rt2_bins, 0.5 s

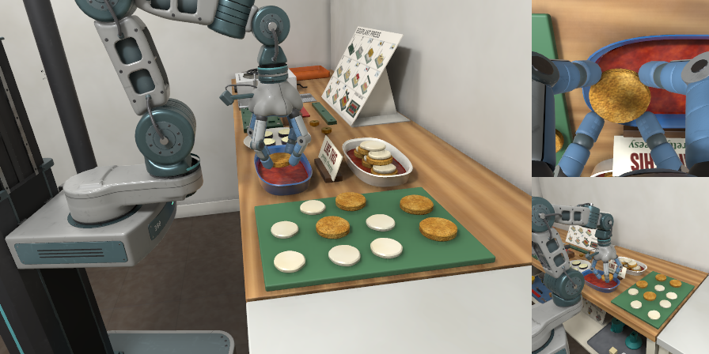R 444 60 83, 0 -1 -100, 57 82 -1, 54, tips 0 -37 157, 36 0 157, 0 36 157, -37 0 157. Base. Camera 497 -712 390, -10 90 -42, 99 7 -8

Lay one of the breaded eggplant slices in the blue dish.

0 128 182 115 129 127 128 193 128 128 128 128 128 128 128 128 128 128 128 128 128 128 128
